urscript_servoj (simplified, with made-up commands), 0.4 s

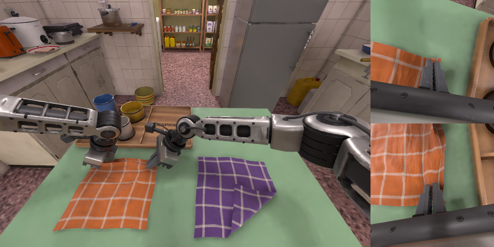R joints 78 2 -103 77 -70 42 -46, 376 180 17, -20 61 -76, 95 31 0, 4. L joints 97 59 -125 116 69 -92 -18, 346 370 17, -10 52 -85, 98 19 0, 2. Torso joints 371. Base. Camera 123 14 452, 74 13 -67, 17 -99 0
right: servoj([1.3556, 0.0384, -1.7969, 1.3514, -1.2295, 0.7339, -0.8056])
right: rq_move(245)
left: servoj([1.6881, 1.0255, -2.1864, 2.0210, 1.2040, -1.6056, -0.3151])
left: rq_move(251)
set_torso([0.371])
set_base([0.000, 0.000, 0.0000])

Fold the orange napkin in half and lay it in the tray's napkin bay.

right: servoj([1.3711, 0.0408, -1.7845, 1.3591, -1.2199, 0.7522, -0.8059])
right: rq_move(255)
left: servoj([1.7065, 1.0356, -2.1742, 2.0300, 1.2219, -1.6282, -0.3203])
left: rq_move(255)
set_base([0.000, 0.000, 0.0001])
